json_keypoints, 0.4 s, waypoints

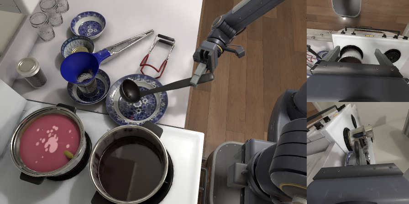R 483 -110 1038, 32 93 -16, 27 7 96, 7. L 391 213 1208, 0 0 -100, 0 100 0, 110. Camera 545 300 1678, 7 -44 -89, -98 -19 1
{"right": {"points": [445.2, -222.3, 1056.9, 479.7, -111.2, 1024.8, 486.9, -109.2, 1050.8]}, "left": {"points": [391.4, 213.4, 1328.5, 391.1, 278.3, 1208.5, 391.1, 148.3, 1208.5]}}

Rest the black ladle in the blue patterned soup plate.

{"right": {"points": [441.0, -222.7, 1008.6, 476.3, -111.2, 979.6, 481.6, -109.7, 998.8]}, "left": {"points": [391.2, 213.5, 1328.5, 391.1, 278.4, 1208.5, 391.1, 148.4, 1208.5]}}
